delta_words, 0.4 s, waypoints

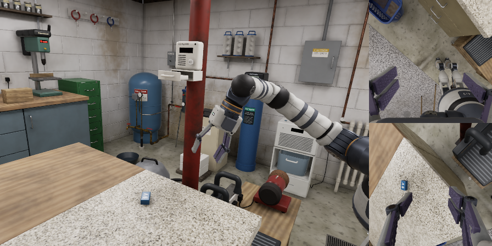R 84 284 677, -39 92 1, 91 38 18, 73. L 368 185 297, 0 100 0, -18 0 98, 120. Camera 432, 1 27 96, 100 -4 0

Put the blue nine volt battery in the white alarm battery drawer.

R left 86 down 42 near 23 tipaway 18 ccw 34 tipleft 11 L right 0 tipaway 0
